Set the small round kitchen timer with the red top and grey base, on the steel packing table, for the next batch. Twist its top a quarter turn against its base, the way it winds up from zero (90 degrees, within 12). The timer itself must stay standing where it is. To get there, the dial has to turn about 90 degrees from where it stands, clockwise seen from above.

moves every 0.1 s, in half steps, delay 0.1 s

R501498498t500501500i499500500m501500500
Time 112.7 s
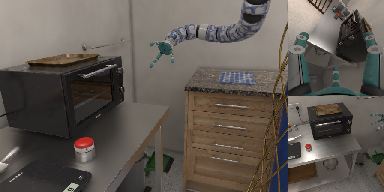C518 R520544556454539421411478541142t500418647i571541647m429541647e617518593

R498496486505498504500t500512500i490494500m510494500
R492494468512496508500
R487490441524492515500t500510499i491495499m509495499
R479484416534488522500t500507499i491495499m509495499
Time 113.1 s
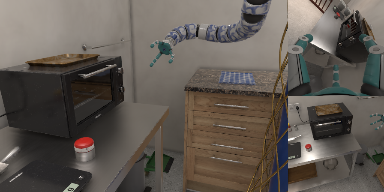C518 R519543553454541422411474539126t500429647i561535647m439535647e617517593

R470480390544482529500t500506500i491495500m509495500e477478468
R461474371549476533500t500506500i496497500m504497500e461476460
R457472356553472537500t500506500i496498500m504498500e441484450
R452470349555468538500t500498500i495497500m505497500e422474450
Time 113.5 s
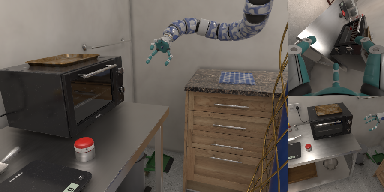C518 R514541536454553428414453521108t500437647i553531647m447531647e613513588

R448470343555466538500t500510501i479488499m521488499e408470446
R442468340553462537500t500503500i499500500m501500500e389470439
R441466344552460536500e379478428
R443468354546462534500
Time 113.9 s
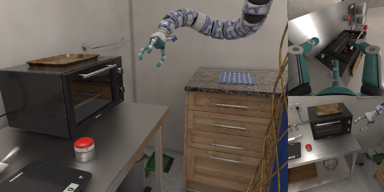C518 R505536510455564438425435486089t500443647i544525647m456525647e599508579

R443468363543462532500
R445470368542462530500i502501500m498501500e383470419
R446472371540462529500e384494397
R446474375538462528500e392518375
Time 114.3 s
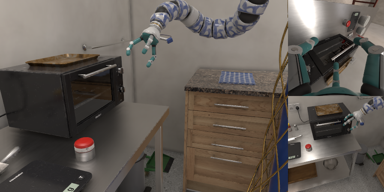C518 R495532488456571445444431454101t500441647i550529647m450530647e579503567

R448474380537462525500e399526363
R449474385535462524500e405512365
R449476385535462524500e410488378
R450478386536460523500
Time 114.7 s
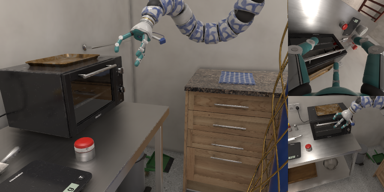C518 R486528469457576451467436430101t500441647i551530647m449530647e561506546

R448476387535460524500
R445476388535458524500e425458389
R444480390535456524500e435476372
R441478383539452526500e441484349
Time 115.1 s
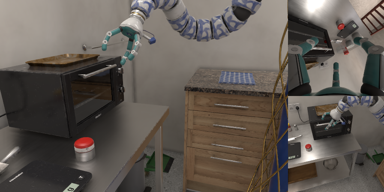C518 R477525451458579456494449414101t500441647i551530647m449530647e547500528

R434480374543444530500e443486323
R431482366547438532500e448476319
R433486371548434530500e452464334
R440490385542438528500
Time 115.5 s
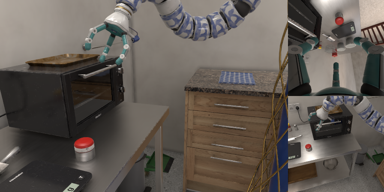C518 R465523430459582461529472409101t500441647i551530647m449530647e537497501

R449492409537446525500
R460496432530456520500
R473498453524468515500
R483496470515480511500e493472462
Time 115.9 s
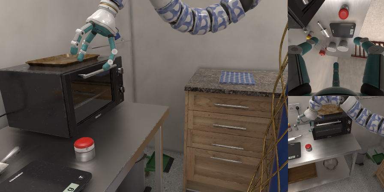C518 R457522415459585466559495419101t500441647i551530647m449530647e532490480

R491496485e498484486
R498498495503496503500
hold
hold
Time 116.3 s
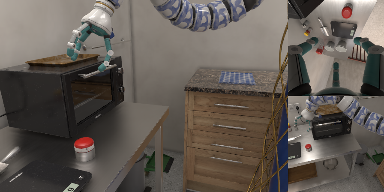C518 R455522412459585467564501423101t500441647i551530647m449530647e531487476

R502498501
hold
hold
hold
R504496500
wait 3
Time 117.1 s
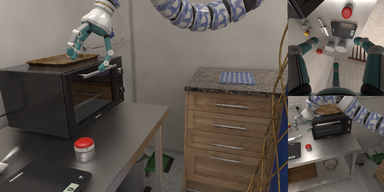C518 R455522413459585467564501423101t500441647i551530647m449530647e531487476

hold
R503502499
R503512499e501514498
R503526499e499528497
R503540497
R503550497e502552496
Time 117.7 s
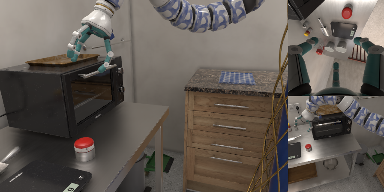C518 R455524413459585467564501423101t500441647i551530647m449530647e531488476

R503558497e503560497
Re504538500
R503520499e499522502
R504526500e497528503
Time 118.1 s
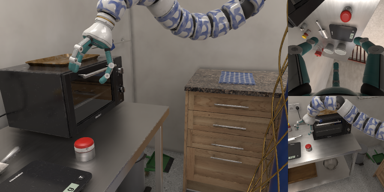C518 R455532412459585467564501423101t500441647i551530647m449530647e532496475

R504538500e497544501
R502550501e498554499
R503556499e500560500
Re504532500
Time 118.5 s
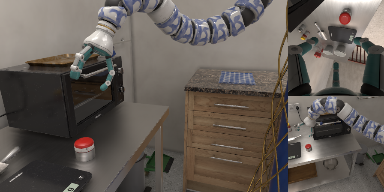C518 R455538413459585467564501423101t500441647i551530647m449530647e531502476

Re499520502
R504526500e497528503
R503528499e496536500
R502544501e498546499
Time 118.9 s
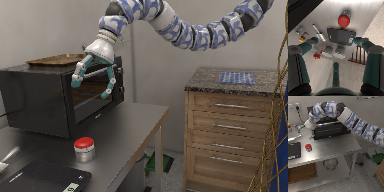C518 R455544412459585467564501423101t500441647i551530647m449530647e531508476

R503552499e499552497
R503554499e500558500
R503556499e501560498
R503558499e501560498
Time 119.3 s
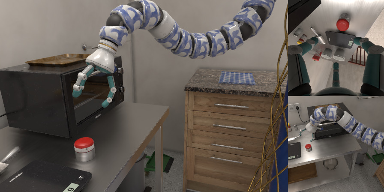C518 R455552413459585467564501423101t500441647i551530647m449530647e531516476

R503558499e501560498
R503558499e501560498
R503558497e501562498
R503556497e501562498
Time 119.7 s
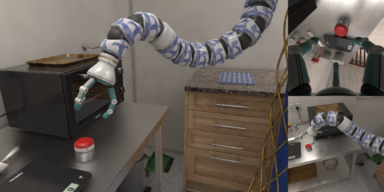C518 R455562413459585467564501423101t500441647i551530647m449530647e531526476

R503550497e499558497
R503538499e498546499
R502524501
hold
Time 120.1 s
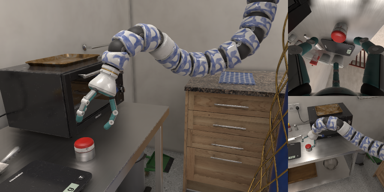C518 R455571412459585467564501423101t500441647i551530647m449530647e531535476

hold
hold
R497512497502498495500t500504500i497498500m503498500
R490524493503496488500t500506500i496497500m504497500
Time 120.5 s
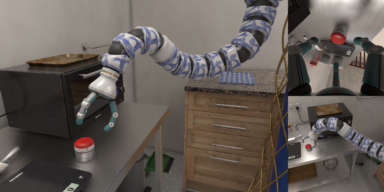C518 R455572413459585467564501423101t500441647i551530647m449530647e531537476

R483538488505494480500
R479546484505494474500i496498500m504498500
R479554484507492470500i496498500m504498500
R483556484509492469500e454456422
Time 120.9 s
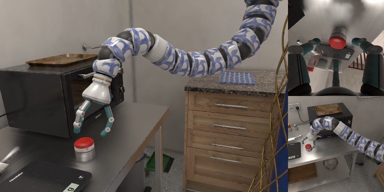C518 R452579411470590468566495425091t500447647i546527647m454527647e527534470

R490548483508492473500t500502500e455454429
R494540484508492477500i496498500m504498500e462450439
R497530488506494483500t500509499i488493498m512493498e472448450
R501520492506496487500t500503500i496498500m504498500e479452458
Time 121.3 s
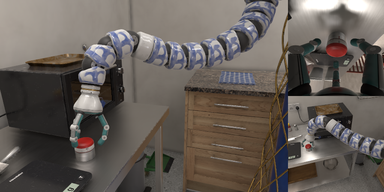C518 R450588409487595471568487428084t500449647i542525647m457525647e520527459

R504510495503498493500t500499500i503502500m497502500e486468472
Rt500497501
R503500499t500498500
Ri502501500m498501500
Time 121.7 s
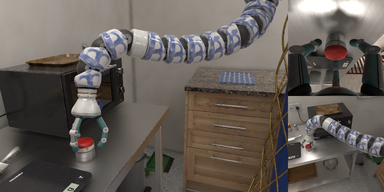C518 R450590408491596472569485429082t500450647i542525646m458525646e518521454

hold
hold
Rt500511500i491494500m509494500
Rt500512500i490494500m510494500
Rt500512500i490494500m510494500
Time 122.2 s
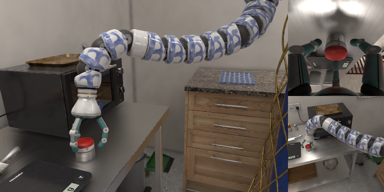C518 R450590408491596472568485429080t500452646i542524647m458524647e518521454

Rt500511500i490494500m510494500
Rt500504499i494497499m506497499
Rt500511497i485492495m516491495
R503498499t500520493i475486489m526484489
